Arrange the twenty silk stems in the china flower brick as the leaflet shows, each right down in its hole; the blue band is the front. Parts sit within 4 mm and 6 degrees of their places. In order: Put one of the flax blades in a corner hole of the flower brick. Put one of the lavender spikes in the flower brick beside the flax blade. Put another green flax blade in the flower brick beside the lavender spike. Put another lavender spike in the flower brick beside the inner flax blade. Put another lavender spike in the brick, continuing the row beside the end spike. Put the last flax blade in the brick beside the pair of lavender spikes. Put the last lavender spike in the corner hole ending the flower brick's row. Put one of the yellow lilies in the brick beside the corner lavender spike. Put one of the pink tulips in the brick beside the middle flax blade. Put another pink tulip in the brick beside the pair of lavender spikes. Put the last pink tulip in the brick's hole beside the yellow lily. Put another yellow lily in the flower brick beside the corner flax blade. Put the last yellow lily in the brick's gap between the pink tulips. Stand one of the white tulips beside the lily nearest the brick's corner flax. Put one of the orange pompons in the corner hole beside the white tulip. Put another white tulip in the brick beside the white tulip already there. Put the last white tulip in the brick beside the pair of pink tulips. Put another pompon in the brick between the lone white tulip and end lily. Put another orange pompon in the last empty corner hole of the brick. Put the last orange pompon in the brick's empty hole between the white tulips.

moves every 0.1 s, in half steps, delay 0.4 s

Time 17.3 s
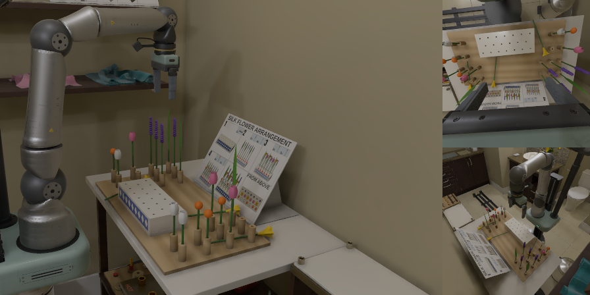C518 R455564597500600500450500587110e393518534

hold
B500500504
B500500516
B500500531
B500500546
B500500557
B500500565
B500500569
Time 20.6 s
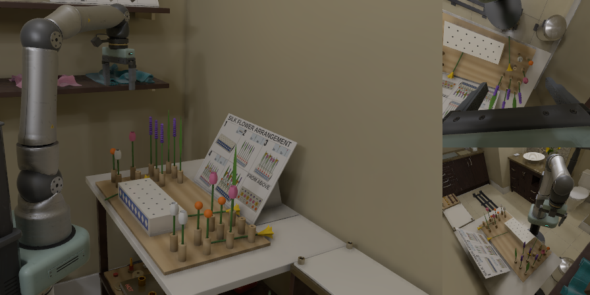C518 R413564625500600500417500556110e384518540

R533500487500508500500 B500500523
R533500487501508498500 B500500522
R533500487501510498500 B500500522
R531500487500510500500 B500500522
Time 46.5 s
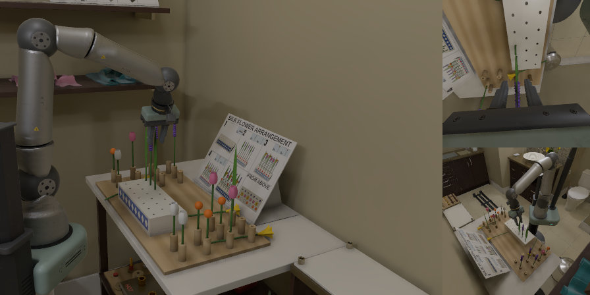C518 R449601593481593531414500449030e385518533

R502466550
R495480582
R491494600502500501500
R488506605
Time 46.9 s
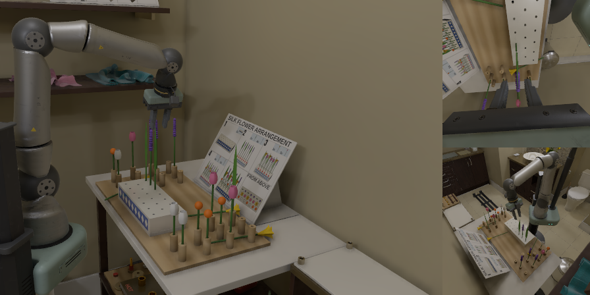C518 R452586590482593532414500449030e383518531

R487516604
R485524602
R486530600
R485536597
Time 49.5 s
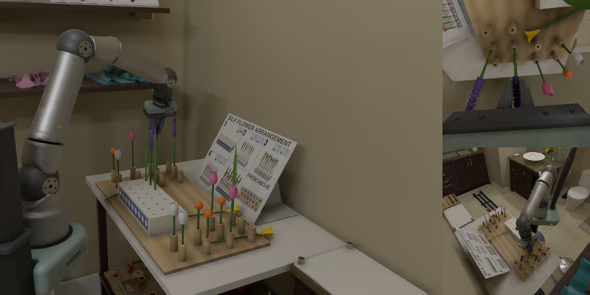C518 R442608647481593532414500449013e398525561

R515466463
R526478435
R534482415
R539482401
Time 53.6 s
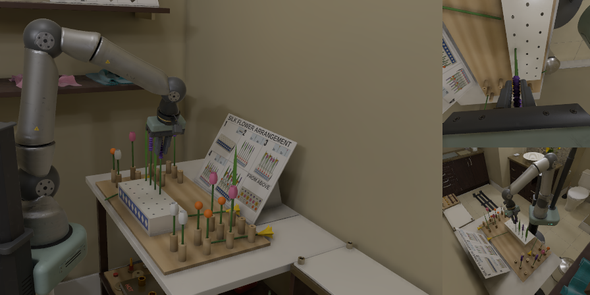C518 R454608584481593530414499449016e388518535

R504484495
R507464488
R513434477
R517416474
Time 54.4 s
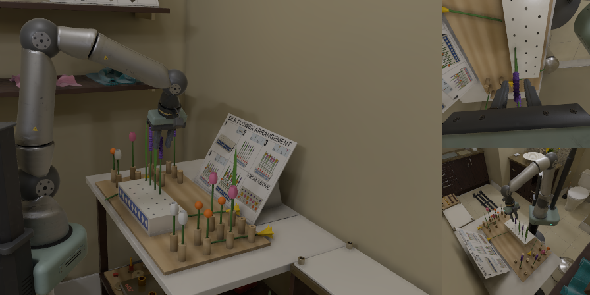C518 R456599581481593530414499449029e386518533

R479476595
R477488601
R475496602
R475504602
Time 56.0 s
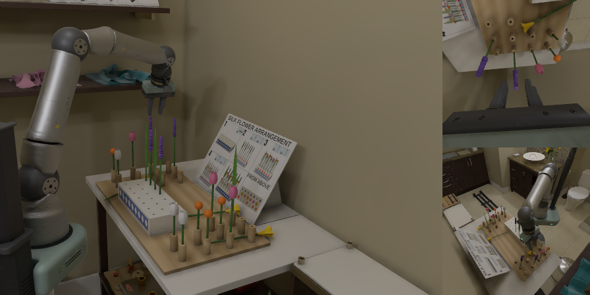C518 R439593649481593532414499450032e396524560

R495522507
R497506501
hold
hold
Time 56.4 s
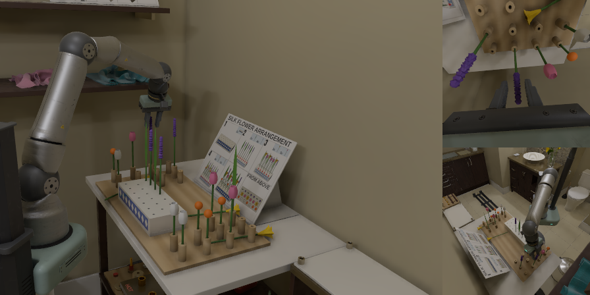C518 R435608658481593532414500450032e399527567

R500500500500500500479
hold
hold
hold
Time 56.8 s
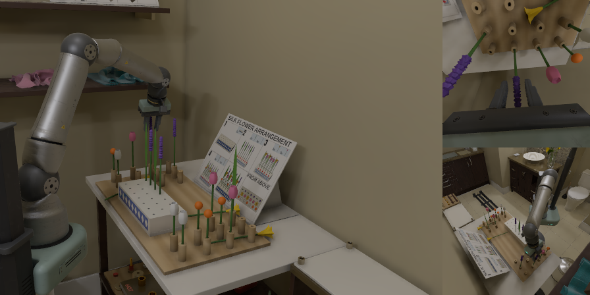C518 R435610659481593532414500450032e399528568

R500498500
R500488500
R500476500
R500462500
R500450500
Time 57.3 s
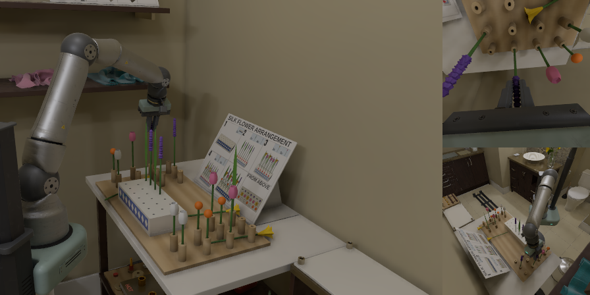C518 R435610659481593532414500450013e399528568

R500440500
R501434498
R505440483
R510450463
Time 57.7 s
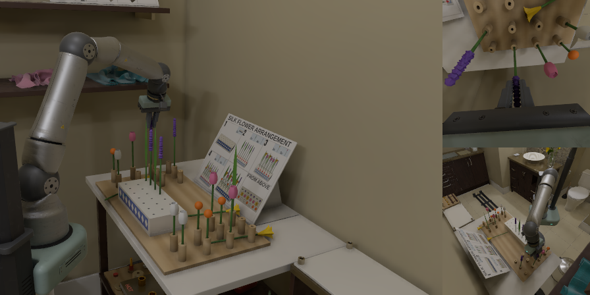C518 R435605659481593532414500450013e398527567

R521462435
R530472413
R537480403
R538488403
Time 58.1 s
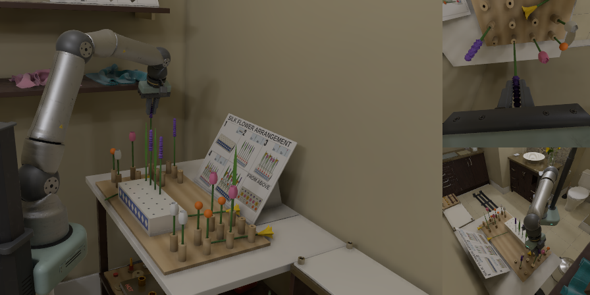C518 R435592657481593532414500450013e397526563

R540492404
R541492402
R541494402
R541496402
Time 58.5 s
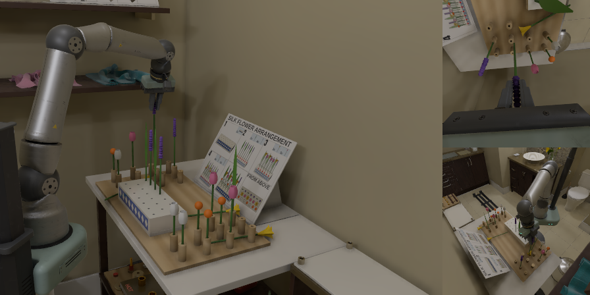C518 R441585640481593533414500450013e394522552

R539496401
R537496401
R532498399
R525498398
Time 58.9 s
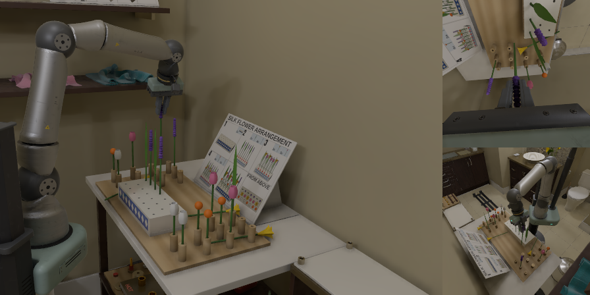C518 R450584619481593533414500450013e391519543

R513502397
R502506402
R495514425
R491524451
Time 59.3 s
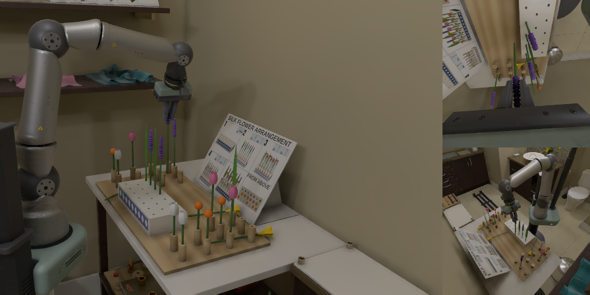C518 R459583597481593533414500450013e389518537

R494530478
R498528493
R500522500
R500514500
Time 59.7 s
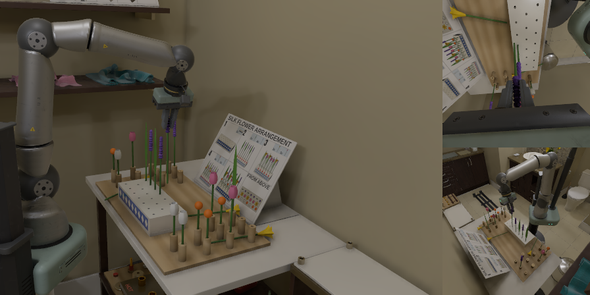C518 R460584576481593533414500450013e385518531

R500506500
hold
hold
R499512504
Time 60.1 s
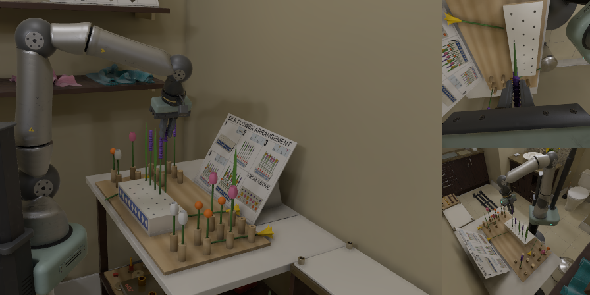C518 R459590573481593532414500450013e385518531

R499524504
R499526504
R497526501
R500534500
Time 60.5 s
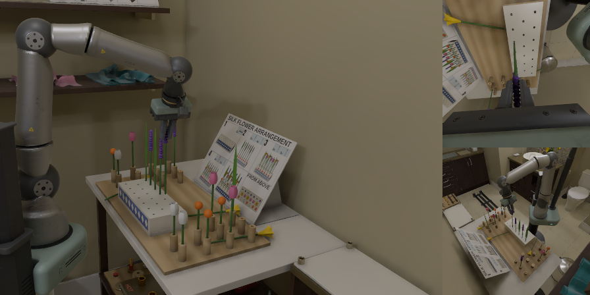C518 R459591573481593532414500450013e385518531

R500544500
R503544503
R502538505
R502526505
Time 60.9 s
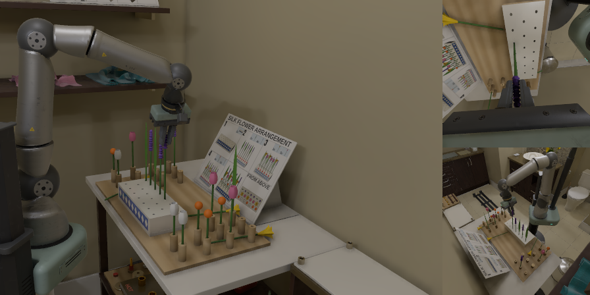C518 R459596574481593532414500450013e386518531

R501514503
R501506503
hold
hold
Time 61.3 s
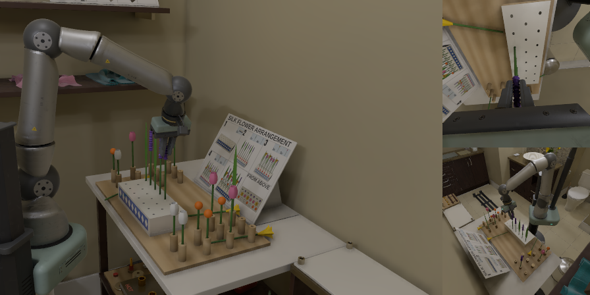C518 R459606574481593532414500450013e389518534

hold
R500502500500500500503
hold
hold
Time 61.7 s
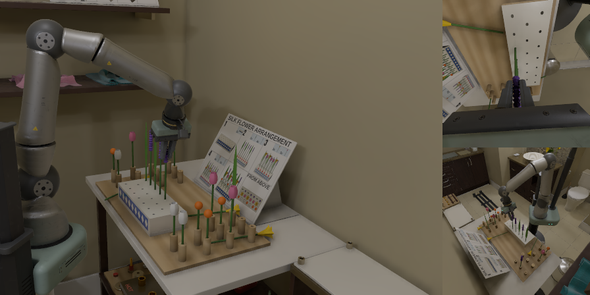C518 R459607575481593532414500450013e390518534

hold
R500498500500500500512
hold
hold
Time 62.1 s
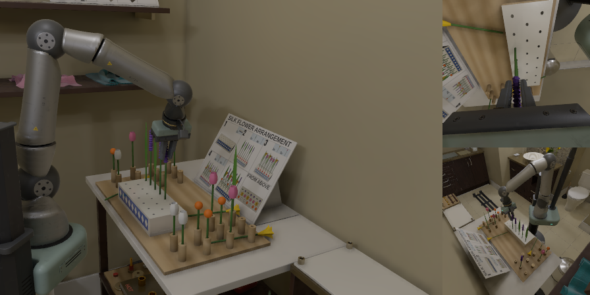C518 R459608575481593532414499450016e390518535

hold
R501492496
R506476491
R511450483
R517422474
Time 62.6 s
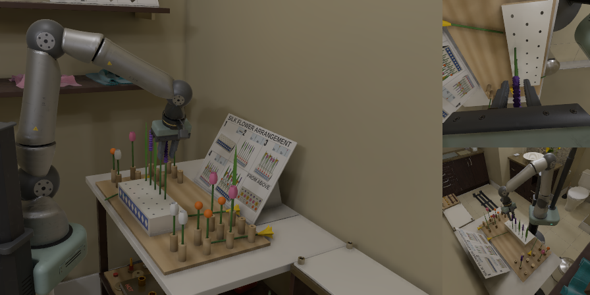C518 R459607575481593532414499450028e390518535

R527418470
R542434471
R562458475499498502503
R583472475
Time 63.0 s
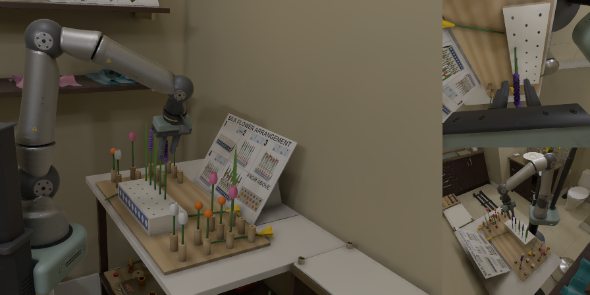C518 R461602573481593532414499450028e389518533

R597482474500500500500
R601490473
R604498472
R603506474
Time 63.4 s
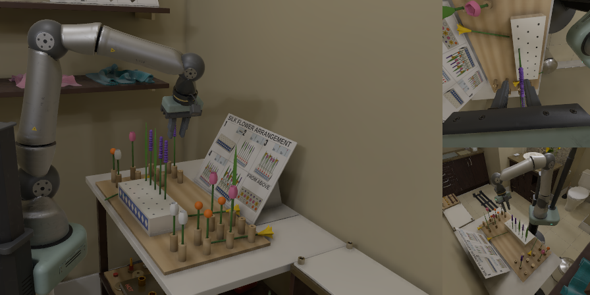C518 R470587567480593532414499449030e393519535

R599512477503500499500
R598520481
R582530489
R554538500
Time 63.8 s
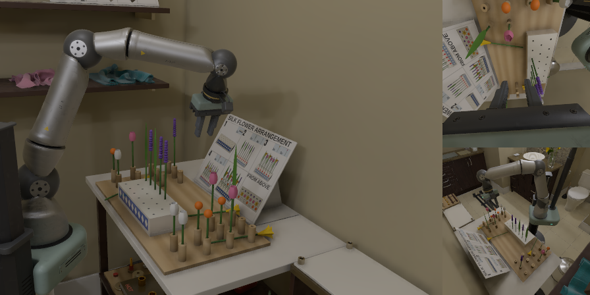C518 R492584561480593532414499449031e413525543

R522550511
R499568523e497502523
R487570527
R488554519
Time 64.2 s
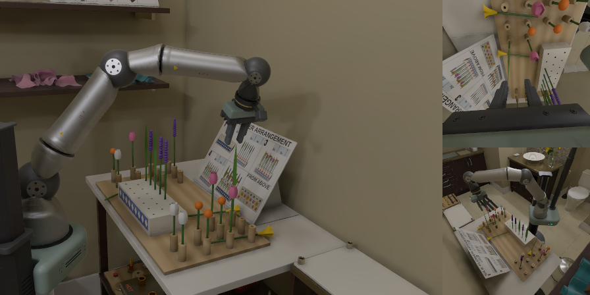C518 R512588557480592532414499449031e433537544

R493532508
hold
R499502502
hold
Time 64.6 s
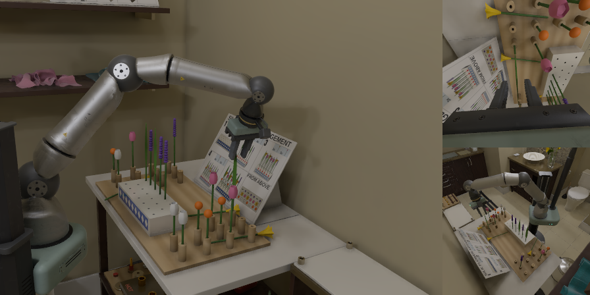C518 R514602561480592533414500449031e435539548

hold
R500500500500500500469
hold
hold
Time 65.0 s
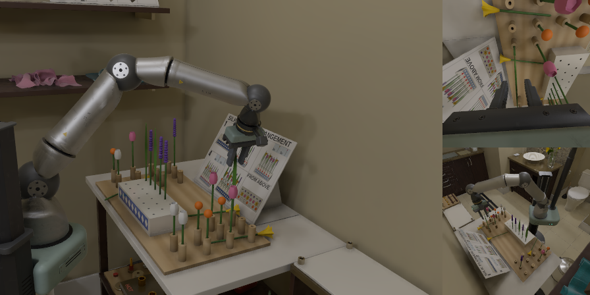C518 R513606562481593533414500449031e435539549

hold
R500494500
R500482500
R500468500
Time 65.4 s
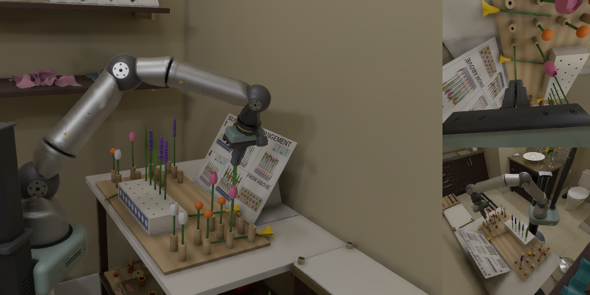C518 R513606563481593533414500449002e435539549

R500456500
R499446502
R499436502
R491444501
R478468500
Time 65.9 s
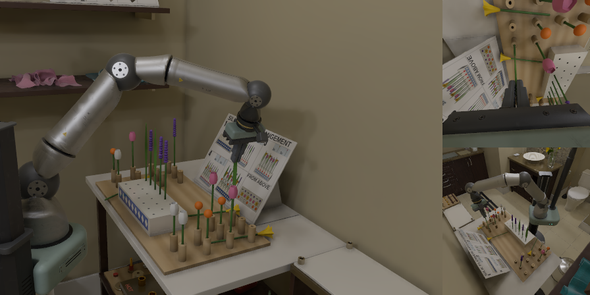C518 R513602563481593533414500449003e434538548

R456484502
R432486503
R412482504
R405480505
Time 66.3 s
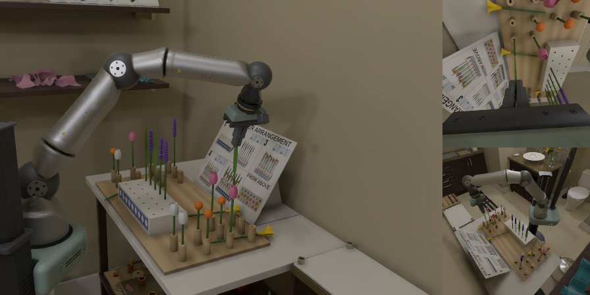C518 R512590563481593532414500449002e433537547

R403482505
R401482506
R403484507
R408488504
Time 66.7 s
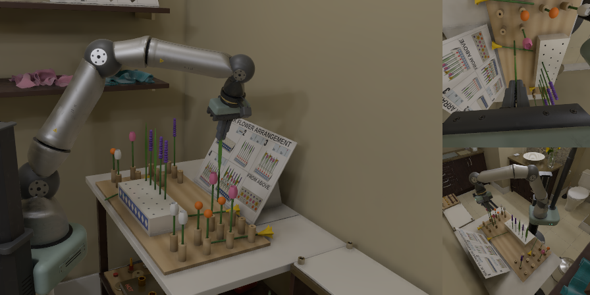C518 R498586563481593533414500449002e419528545

R424494502
R447498503
R471508503
R488520502
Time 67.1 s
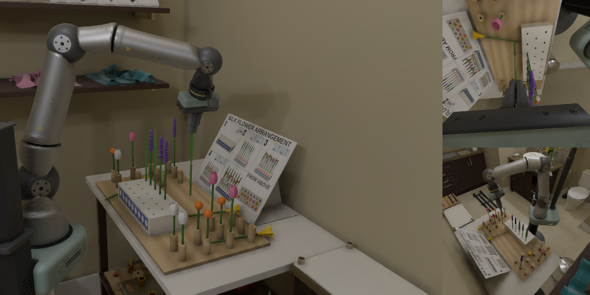C518 R477582564481593533414500449002e398520537

R498524499
R503518499
R501510498
R500504500
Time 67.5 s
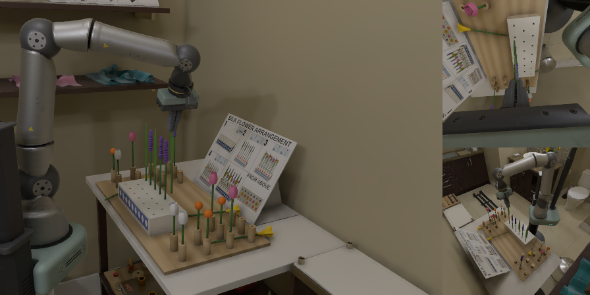C518 R464582565481593533414500449002e387518531

hold
hold
R500512500
R502524501
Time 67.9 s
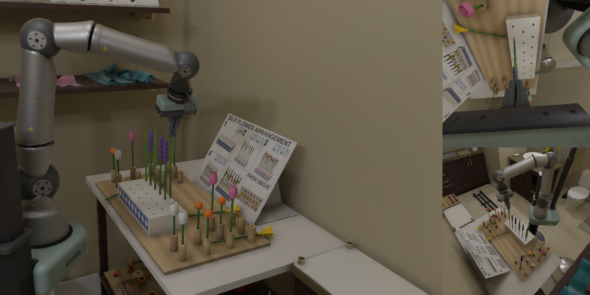C518 R464586565481593533414500449002e387518531

R502528501
R500528500
R500534500
R500542500498500499500
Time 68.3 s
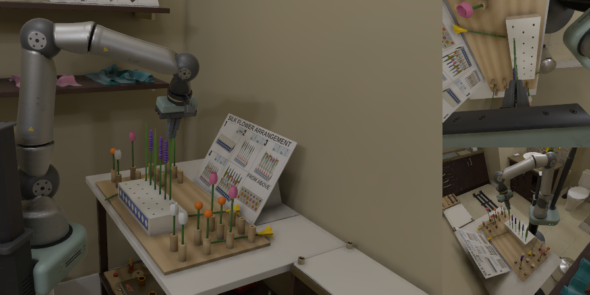C518 R464588565481593533414500449002e387518531

R501544503
R500536506
R500526506
R500516504
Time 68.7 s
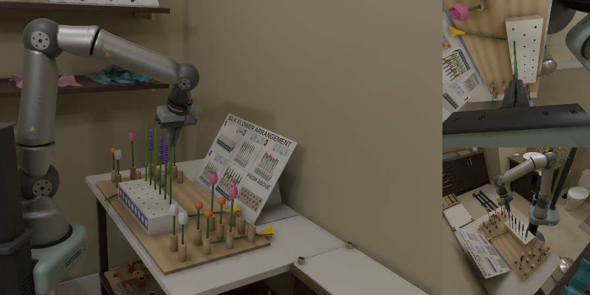C518 R464595565481593532414500449002e389518532

hold
hold
hold
R502500501502500501510
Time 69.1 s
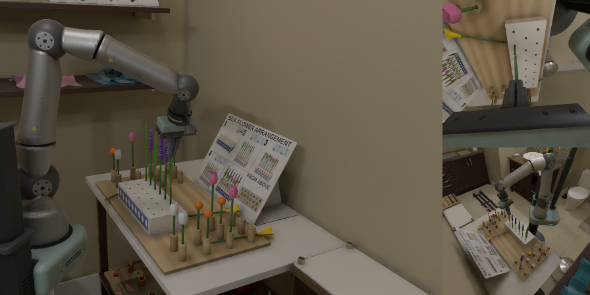C518 R464603566481593531414500449002e391518534

R502500501502500501505
hold
hold
R500500500501500498526
hold
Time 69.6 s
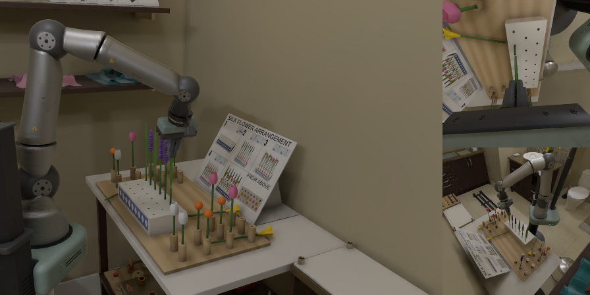C518 R464603566480593532414499449012e392518534

R498500499
hold
R501492496
R506476491
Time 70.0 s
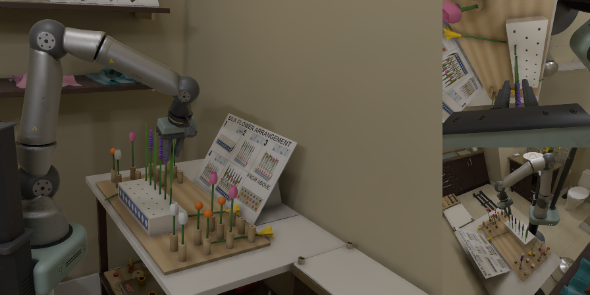C518 R464603566481593532414500449031e391518534

R510454485
R513432477
R514428482
R513438501
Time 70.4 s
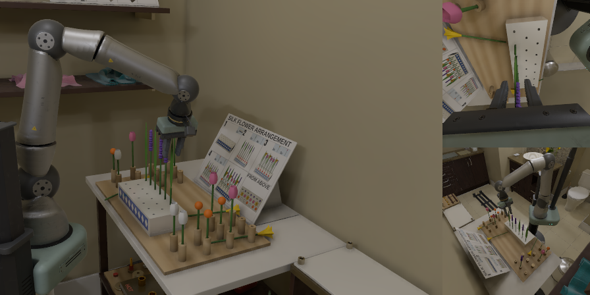C518 R465602566481593532414500449030e391518534

R511452532
R505466569
R499480594
R497492604
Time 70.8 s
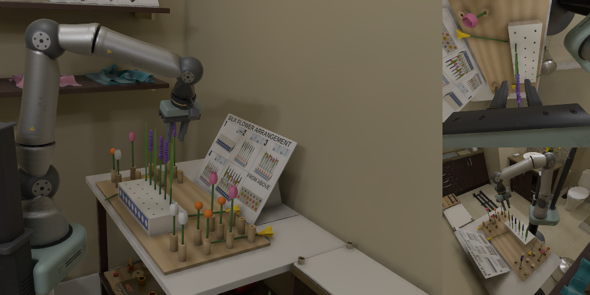C518 R467588562481593532414500449030e390518533

R496500608
R494504607
R491506608
R491510608
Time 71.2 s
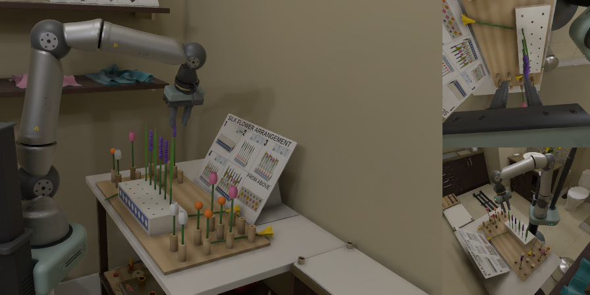C518 R468581578481593532414500449030e392518536

R492512607
R492512607
R490514606
R490518606
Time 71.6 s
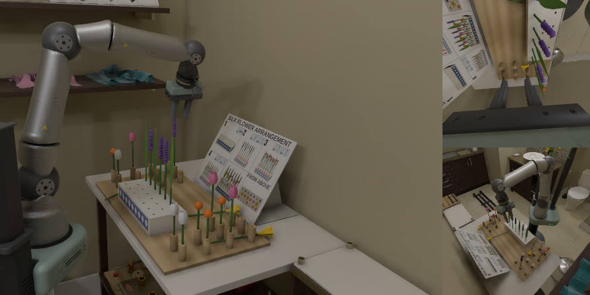C518 R467582602481593532414500449030e396520543

R491522604
R489528603
R488538596e515530560
R486550578
